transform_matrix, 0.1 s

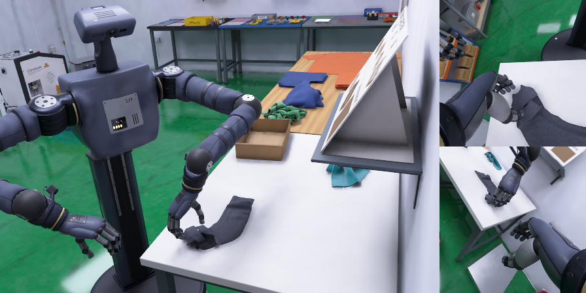R 452 -259 907, 9 15 -98, 49 85 17, 52, tips 15 13 125, 21 80 125, 4 80 125, -13 81 122, -27 83 109. L 468 4 860, 11 26 -96, 35 90 28, 54, tips 15 -12 125, 21 -81 126, 4 -81 125, -13 -82 122, -27 -83 109. Base. Camera 1333 -475 1575, -74 52 -42, 60 79 -8
right matrix: -0.867 0.490 0.088 0.452 0.498 0.854 0.149 -0.259 -0.002 0.173 -0.985 0.907; gripper: 0.052; thumb: 0.015 0.013 0.125; index: 0.021 0.080 0.125; middle: 0.004 0.080 0.125; ring: -0.013 0.081 0.122; little: -0.027 0.083 0.109
left matrix: -0.932 0.347 0.108 0.468 0.363 0.895 0.258 0.004 -0.007 0.279 -0.960 0.860; gripper: 0.054; thumb: 0.015 -0.012 0.125; index: 0.021 -0.081 0.126; middle: 0.004 -0.081 0.125; ring: -0.013 -0.082 0.122; little: -0.027 -0.083 0.109
base: 0.000 0.000 0.000

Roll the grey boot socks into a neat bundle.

right index: 0.021 0.080 0.126
left matrix: -0.933 0.342 0.111 0.467 0.359 0.892 0.274 0.001 -0.006 0.296 -0.955 0.856; gripper: 0.044; thumb: 0.015 -0.018 0.124; index: 0.021 -0.077 0.126; middle: 0.004 -0.078 0.125; ring: -0.013 -0.077 0.122; little: -0.027 -0.079 0.109
